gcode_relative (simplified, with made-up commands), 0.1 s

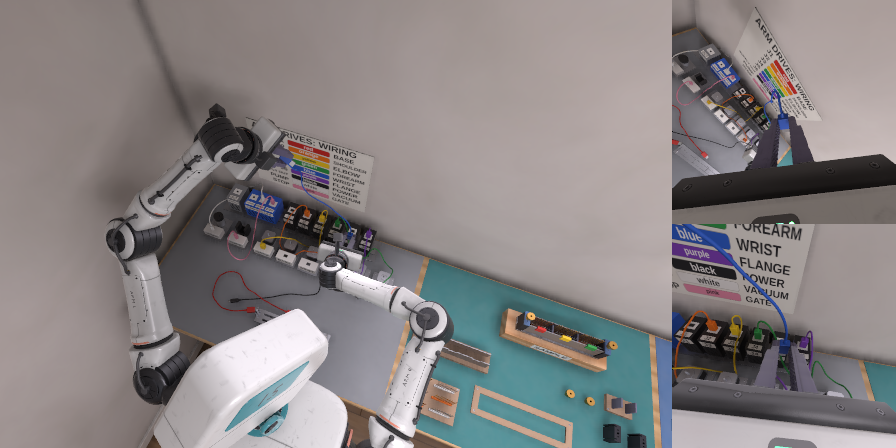R 634 4 182, 80 4 -60, 5 -100 0, 17. L 570 173 579, 60 -10 -79, 69 -42 58, 17. Base. Camera 54 -135 1274, 48 16 -86, 35 -93 3

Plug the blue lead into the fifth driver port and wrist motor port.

T1 G91 G1 X8.3 Y1.5 Z0.1 A0.0 B0.1 C-0.2 S0.0
T2 G91 G1 X5.1 Y17.2 Z-14.4 A4.7 B-2.8 C-4.5 S0.0
